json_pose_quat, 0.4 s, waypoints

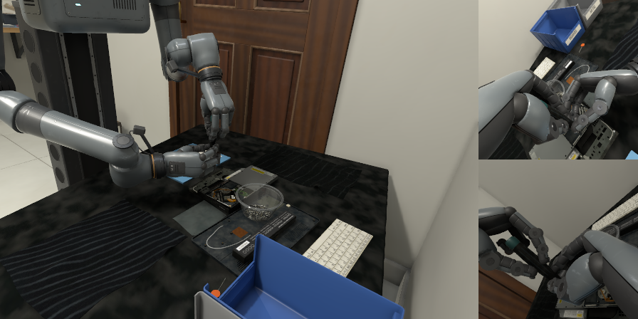R 419 77 639, -8 100 0, 100 8 0, 7, tips 17 33 123, 24 58 125, 6 57 125, -13 50 121. L 418 81 682, -8 4 -100, -93 34 9, 9, tips 16 -34 123, 25 -59 124, 6 -59 124, -13 -41 58. Base. Camera 883 -468 960, -50 74 -44, 81 59 7
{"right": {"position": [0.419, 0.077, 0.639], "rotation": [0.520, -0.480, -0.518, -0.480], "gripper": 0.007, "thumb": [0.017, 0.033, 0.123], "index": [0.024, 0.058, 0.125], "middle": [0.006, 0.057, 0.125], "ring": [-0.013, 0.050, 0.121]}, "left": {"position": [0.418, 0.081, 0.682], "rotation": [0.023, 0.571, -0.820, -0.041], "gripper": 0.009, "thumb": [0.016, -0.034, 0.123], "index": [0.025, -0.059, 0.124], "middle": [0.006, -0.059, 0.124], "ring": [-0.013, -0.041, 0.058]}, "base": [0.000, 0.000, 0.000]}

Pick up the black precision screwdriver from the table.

{"right": {"position": [0.418, 0.077, 0.639], "rotation": [0.520, -0.480, -0.519, -0.480], "gripper": 0.011, "thumb": [0.017, 0.032, 0.123], "index": [0.024, 0.059, 0.125], "middle": [0.006, 0.059, 0.125], "ring": [-0.013, 0.053, 0.121]}, "left": {"position": [0.418, 0.081, 0.683], "gripper": 0.000, "thumb": [0.022, -0.071, 0.105], "index": [0.023, -0.040, 0.116], "middle": [0.006, -0.041, 0.114], "ring": [-0.013, -0.042, 0.057]}}
